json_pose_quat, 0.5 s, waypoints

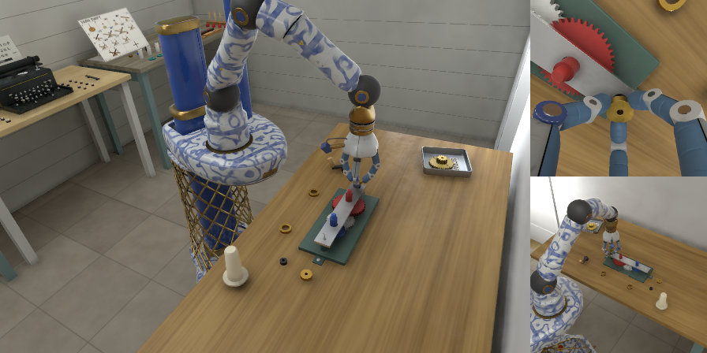R 501 131 911, 0 0 -100, -52 86 0, 21, tips 0 -17 146, 17 9 146, -16 10 145. Base. Camera 1027 -524 1504, -68 46 -57, 60 79 -8
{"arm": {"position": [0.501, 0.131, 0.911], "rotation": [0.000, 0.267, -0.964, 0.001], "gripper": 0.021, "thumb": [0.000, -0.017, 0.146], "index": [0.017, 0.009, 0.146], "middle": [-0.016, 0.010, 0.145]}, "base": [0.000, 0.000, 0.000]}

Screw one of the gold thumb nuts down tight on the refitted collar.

{"arm": {"position": [0.502, 0.132, 0.911], "rotation": [0.002, -0.304, -0.953, 0.002], "gripper": 0.006, "thumb": [0.000, -0.004, 0.139], "index": [-0.002, 0.000, 0.136], "middle": [-0.002, 0.000, 0.137]}}
